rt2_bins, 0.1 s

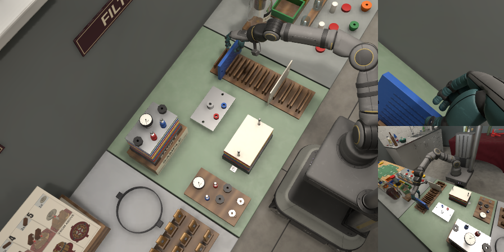R 658 -81 909, 19 17 -97, 98 0 19, 20, tips 13 23 104, 18 56 106, 3 56 105. Base. Camera 220 682 2215, 28 -28 -92, -83 -56 -8

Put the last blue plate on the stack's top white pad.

0 128 128 125 128 128 128 192 128 128 128 128 128 128 128 128 128 128 128 128
